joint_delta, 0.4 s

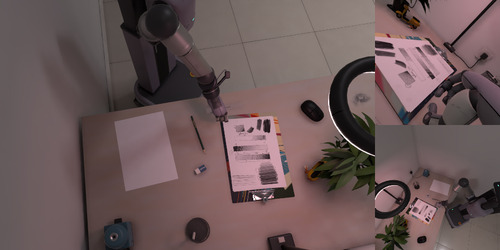R joints 155 21 -2 138 38 40 -21, 445 -232 815, 20 6 -98, 80 -59 13, 6, tips 14 26 91, 15 53 92, 5 36 62, -9 34 55. Torso joints 636. Camera 555 -655 1851, -19 28 -94, 82 57 1

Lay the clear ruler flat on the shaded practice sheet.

R382639595553383644688501t500500500m500500500r500500499
